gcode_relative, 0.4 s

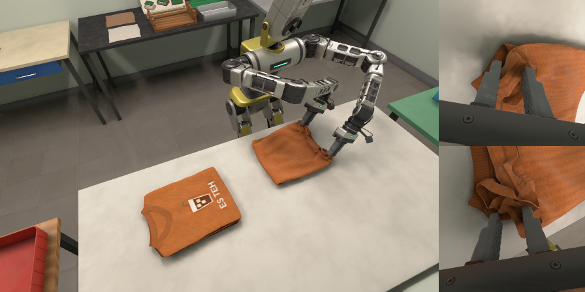R 296 67 50, 13 -55 -83, -7 -84 54, 26. L 506 49 49, 13 -55 -83, -7 -84 55, 26. Base. Camera 868 -668 912, -58 25 -78, 45 89 -4

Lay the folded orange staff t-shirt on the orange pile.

T1 G91 G1 X0.1 Y5.2 Z5.9 A2.9 B-0.2 C0.0 S26.3
T2 G91 G1 X0.6 Y5.6 Z5.8 A3.2 B-0.5 C0.0 S26.3
